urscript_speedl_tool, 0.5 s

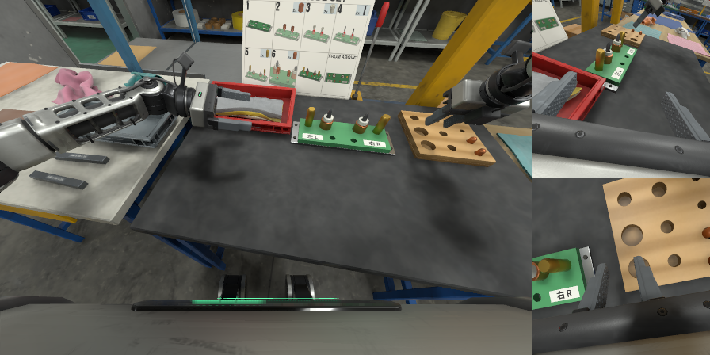R 440 286 375, 8 88 46, 98 0 -18, 33. L -51 266 392, 98 21 7, 7 0 -100, 110. Base. Head 0 55. Camera 1204, 0 82 57, 100 0 0

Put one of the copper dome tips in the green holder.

speedl(in_tool([-0.029, 0.144, 0.000, 0.00, 0.00, 0.00]), a=5) # right
rq_move(178) # right
speedl(in_tool([0.000, 0.000, 0.000, 0.00, 0.00, 0.00]), a=5) # left
rq_move(0) # left
set_base([0.000, 0.000, 0.000])
set_head([0.00, 0.00])
